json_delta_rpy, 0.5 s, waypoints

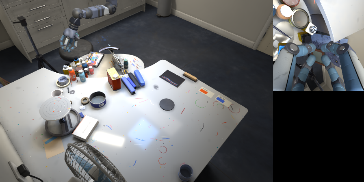R 463 -41 171, 58 -5 -82, 44 -82 36, 23, tips 0 -20 147, 19 0 146, 0 19 146, -20 0 146. Base. Camera 973 1041 953, -51 -44 -74, -66 76 1

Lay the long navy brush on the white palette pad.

{"arm": {"position": {"x": -20.2, "y": 15.6, "z": -35.0}, "rotation": {"roll": -14.9, "pitch": 15.2, "yaw": 31.8}, "grip": 0.16, "thumb": {"thumb_x": 0.0, "thumb_y": -0.3, "thumb_z": 0.1}, "index": {"index_x": 0.4, "index_y": 0.1, "index_z": 0.1}, "middle": {"middle_x": 0.0, "middle_y": 0.4, "middle_z": 0.1}, "ring": {"ring_x": -0.1, "ring_y": 0.2, "ring_z": -0.2}}, "base": {"forward": -0.3, "left": -0.2, "turn_left": 0.0}}
